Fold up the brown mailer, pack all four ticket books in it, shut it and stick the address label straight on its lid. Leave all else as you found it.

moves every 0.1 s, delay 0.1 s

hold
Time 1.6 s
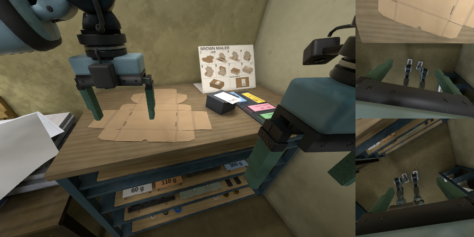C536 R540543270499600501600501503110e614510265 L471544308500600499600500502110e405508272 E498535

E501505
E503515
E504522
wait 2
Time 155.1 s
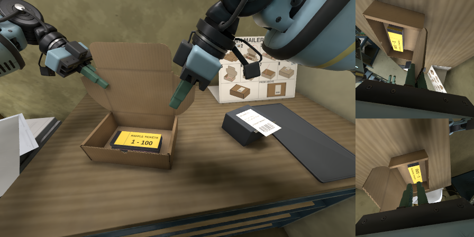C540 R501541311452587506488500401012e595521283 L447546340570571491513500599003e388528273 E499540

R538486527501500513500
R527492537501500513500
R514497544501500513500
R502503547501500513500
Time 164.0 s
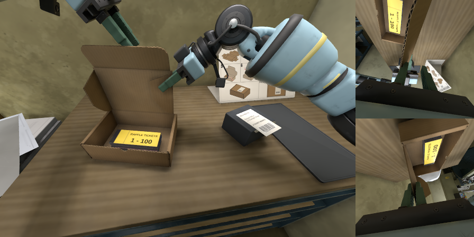C540 R490544334424565508491502400008e589536288 L474520336551586508504488599040e406506275 E499540

L498511486494503501511
L499516489494503500500
L499520492495503500507
L499523495496503501500
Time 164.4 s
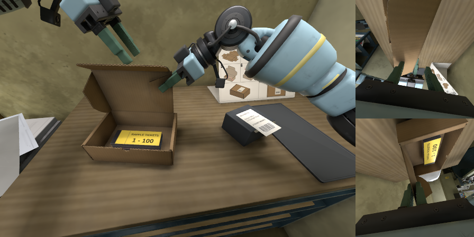C540 R490545334424565508490501400009e589536288 L474525332551586501507495600059e403508275 E499540

L500524497496503501500
L500522499
L500517500497502501500
L499511500
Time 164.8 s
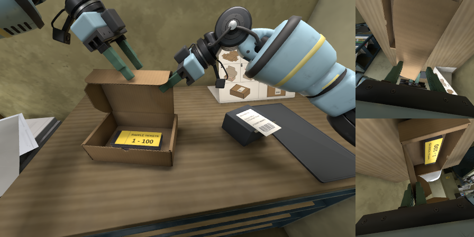C540 R490545334424565509490501401008e589537288 L474533331550586496510498599060e401513276 E499540

L500506500499500500497
L499503500500500500500
hold
L500502501
hold
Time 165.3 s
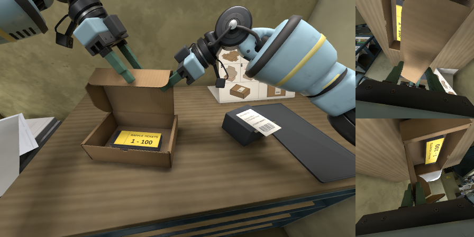C540 R490545335424565509489501401007e589536288 L474535331550587494511500599057e401514277 E499540

hold
R499500495506501500500 L500503493501500503491
R499502490512501499500 L501504485502499506500
R499503486515501499500 L500506481504499507500e489492490
R499504486515501498500 L499509481505499506500e487493489
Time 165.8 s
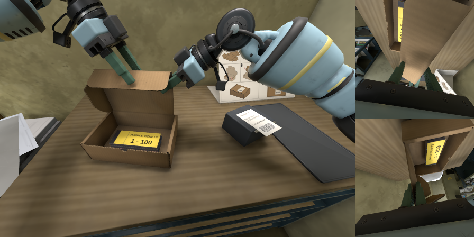C540 R490545332425564515489510401007e592536287 L474536328546589496510499599049e400513275 E499540

R498505487516501498500 L498512482504498505500e486496489
R498506488516501498500 L498515483504498505500
R499507489515500499500 L498517484504498505500
R499507490513500499500 L498517486503499506503
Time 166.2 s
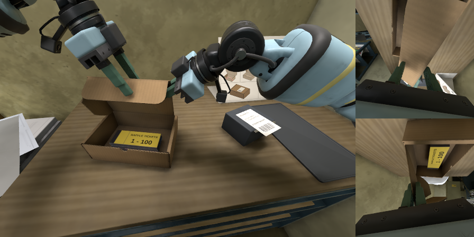C540 R489547327427560531489534407007e598535284 L473539320539592505508491599049e394510271 E499540

R500505494508501500500 L499514492501499504500
R500503499502501500500
hold
hold
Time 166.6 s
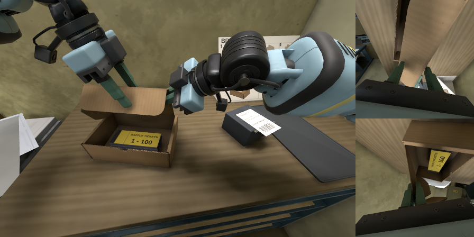C540 R489548323427557539490547412007e600535283 L473543316534594509507488599053e392510269 E499540

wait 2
R503500501499501501519
R508499499e507498496
R521497497e518498490
R532496497498500500500e526500485
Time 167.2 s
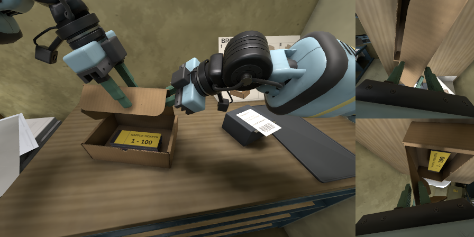C540 R490548323427557539489546412026e602535282 L473543316534594509507488599053e392510269 E499540

R536501506492500499500e524503486
R531508518485500499500
R520515532478501498500
R509519540474500498474
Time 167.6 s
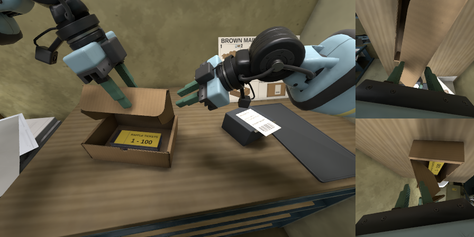C540 R504548326428561532489536407026e610536278 L473543316534594508507489599053e392510269 E499540

R499527537476500498500
R493534530482500499500
R485540519490501499500
R476542508 L499502501501500501500
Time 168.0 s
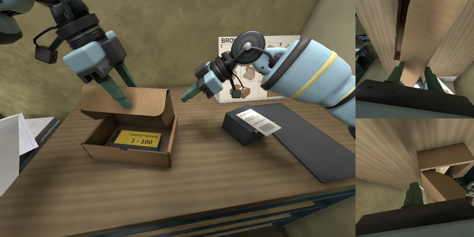C540 R505560341429570510489503401000e598541285 L473543316534594508507489599053e392510269 E499540

R469534500 L499509497503500503500e497504500
R467523496 L498517492506499505500e494508500
R477511492500500500500 L498524490508498506500e493508499
R491504489 L498527490509497506504
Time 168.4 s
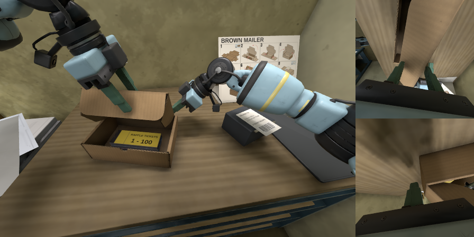C540 R493574342430571508489500401000e589547288 L473546314530594513507484598053e391511269 E499540

R499500493 L498527492509497506500
L499524494509498506500
L499516498506499504500
R500501499 L500508501
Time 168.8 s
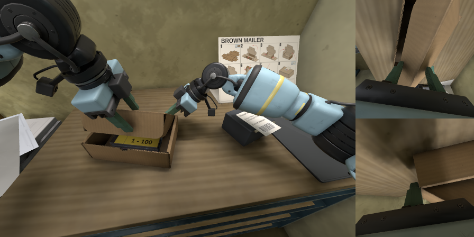C540 R491575339430571508489500401000e589547288 L472556310521594527506471596058e388513268 E499540

hold
hold
hold
hold
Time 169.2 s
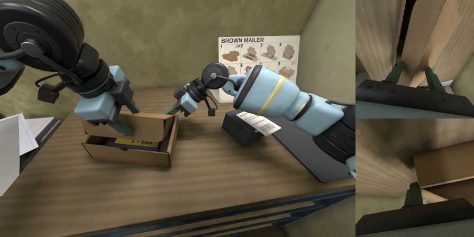C540 R491575339430571508489500401000e589547288 L472557309520594529506469595058e388513268 E499540

L500511500500500502503
L499520498500500504504
L500522497498500505500
L500519496496500505519
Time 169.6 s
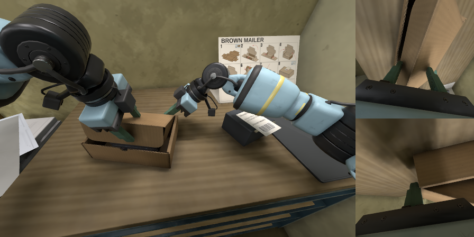C540 R491575339430571508489500401000e589547288 L472562308516594529507470595063e389513268 E499540

L500518490491500506500e510499507
L499514484486501508500
L499512486484501509500
L500511493484501508500
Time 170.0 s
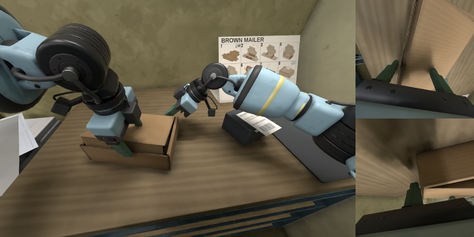C540 R491575339430571508489500401000e589547288 L472568303506599515510485598082e393513271 E499540

L500510498488501505500
L500509499493500502500
L500506500
hold
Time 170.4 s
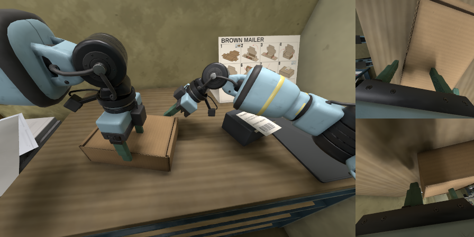C540 R491575339430571508489500401000e589547288 L472571302500600501511499599082e398514275 E499540

hold
R508487502502502497500 L496488500498500495500
R518473503504504495500 L491471502497500489500
R526465497506505493500e519469492 L480463510498500485500e470502480
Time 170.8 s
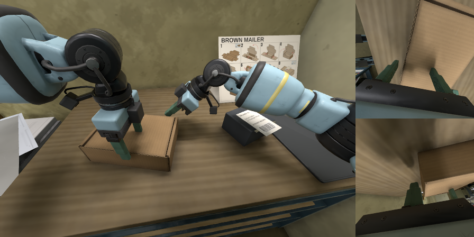C540 R493571339432572511487502401000e590546288 L470568302505600500511500599082e397515274 E499540

R531467489506505492500 L468468518498501483500e466509478
R534470481506505492500 L460476525498501483500e467515479
R535476475505505492534 L456483528498500484460
R536479471505505492500 L455486529498500485460
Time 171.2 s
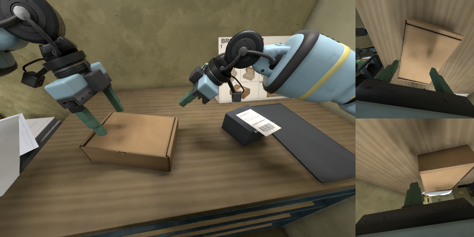C540 R507558333441578523480513403000e600534283 L456556311529596497512500599082e383519266 E499540

R534481471505505492500 L456487528498500486460
R527484476504504494500 L465489523499500488500
R520489483503503496500 L475493516500500491500
R511495491 L487497509500500496460
